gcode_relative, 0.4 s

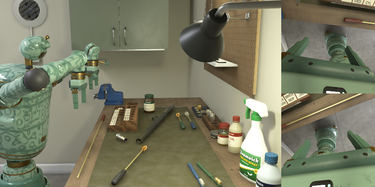R 420 -130 1060, 0 0 -100, 0 -100 0, 110. L 388 240 1080, 0 0 -100, 0 -100 0, 110. Base. Camera 881 -1505 1397, -12 97 -20, 99 12 -1

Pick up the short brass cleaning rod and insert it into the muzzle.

M100 (base) 41.4 -17.1 -1.9
